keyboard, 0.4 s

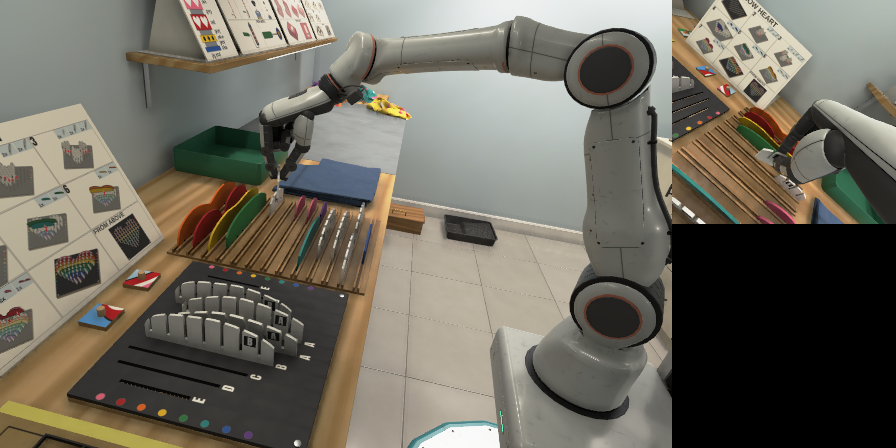R -86 328 848, -8 100 1, -100 -8 -1, 0, tips 22 56 176, 24 75 178, 9 64 89, -14 61 80, -31 59 73. Base. Camera 1302, 5 46 89, 99 -12 0

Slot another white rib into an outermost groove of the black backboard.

> a17 s92 q14
